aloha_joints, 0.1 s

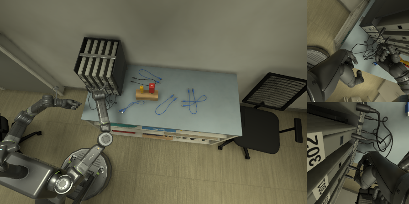R joints 88 17 -64 56 89 -73 133, 689 -10 142, 23 93 -29, 4 -31 -95, 0, tips 17 37 105, 19 52 107, 6 45 63, -10 42 56, -22 41 51. L joints 65 29 -44 104 69 -78 143, 547 2 160, 15 -96 -22, -33 -26 91, 12, tips 17 -28 107, 18 -66 108, 7 -44 74, -10 -40 66, -22 -40 59. Torso joints 195. Base. Camera 326 -657 1354, 34 11 -93, 34 -94 1
[1.141, 0.501, -0.761, 1.818, 1.210, -1.367, 2.501, 0.13, 0.017, -0.028, 0.107, 0.018, -0.066, 0.108, 0.007, -0.044, 0.074, -0.010, -0.040, 0.066, -0.022, -0.040, 0.059, 1.529, 0.305, -1.109, 0.979, 1.555, -1.270, 2.319, 0.00, 0.017, 0.037, 0.105, 0.019, 0.052, 0.107, 0.006, 0.045, 0.063, -0.010, 0.042, 0.056, -0.022, 0.041, 0.051, 0.195, 0.000, 0.000, 0.000]

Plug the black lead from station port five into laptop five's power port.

[1.141, 0.500, -0.761, 1.816, 1.210, -1.367, 2.501, 0.13, 0.017, -0.028, 0.107, 0.018, -0.065, 0.108, 0.007, -0.044, 0.074, -0.010, -0.040, 0.067, -0.021, -0.040, 0.059, 1.535, 0.295, -1.106, 0.954, 1.557, -1.273, 2.305, 0.00, 0.019, 0.048, 0.099, 0.021, 0.042, 0.101, 0.006, 0.045, 0.063, -0.010, 0.042, 0.056, -0.021, 0.041, 0.051, 0.195, 0.000, 0.000, 0.000]
